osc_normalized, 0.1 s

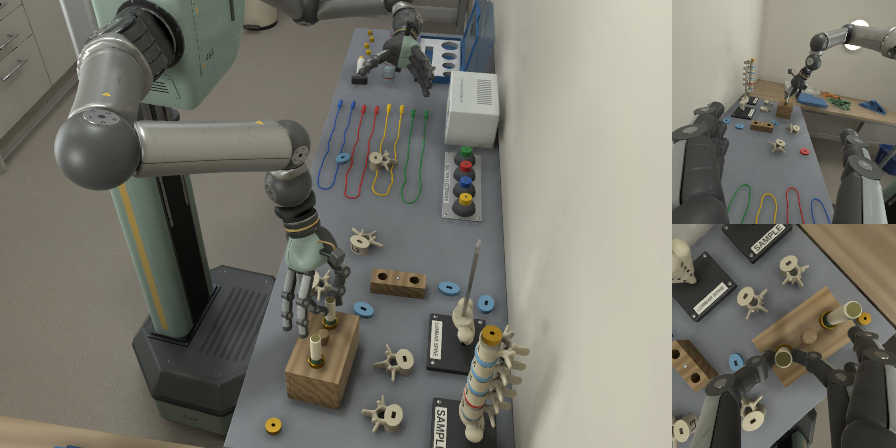R 478 -393 942, 35 -23 -91, -52 -85 1, 14, tips 0 -17 144, 23 78 145, 0 14 147, -23 79 145. L 473 165 1084, 9 -99 -7, -99 -10 12, 126, tips 0 76 145, 23 -74 147, 0 -74 147, -23 -74 147. Camera 683 -1062 1781, -20 70 -68, 96 27 0

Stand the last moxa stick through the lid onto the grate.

[0.000, 0.000, 0.000, 0.000, 0.000, 0.000, 0.77, 0.000, 0.000, 0.000, 0.000, 0.000, 0.000, 0.000, 0.000, 0.000, 0.000, 0.000, 0.000, 0.000, 0.000, 0.000, 0.000, 0.000, 0.000, -1.00, 0.000, 0.000, 0.000, 0.000, 0.000, 0.000, 0.000, 0.000, 0.000, 0.000, 0.000, 0.000]
